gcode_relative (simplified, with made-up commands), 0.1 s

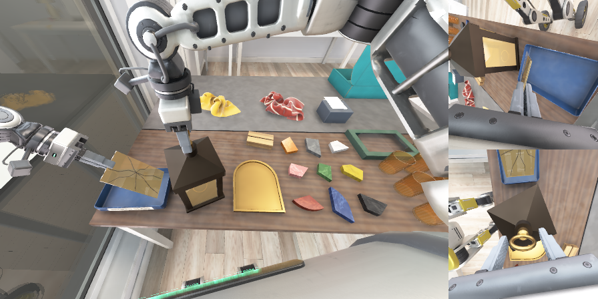R 382 24 1079, 0 0 -100, 100 -2 0, 58. L 421 267 975, -11 -64 -76, 13 75 -65, 2. Base. Head -11 50. Camera 115 -15 1340, 62 -13 -77, -20 -98 0

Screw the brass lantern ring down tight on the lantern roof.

T1 G91 G1 X0.3 Y0.0 Z0.1 A-0.1 B-0.2 C12.9 S57.9
T2 G91 G1 X0.0 Y0.0 Z0.0 A0.0 B0.0 C0.0 S0.0
